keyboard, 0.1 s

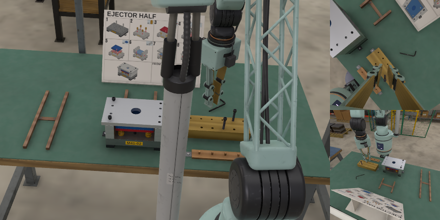R 218 927 1227, 0 100 0, 74 0 67, 22. Base. Camera 1069, 3 63 78, 100 -5 0

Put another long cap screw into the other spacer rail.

B 1 -3 0.3
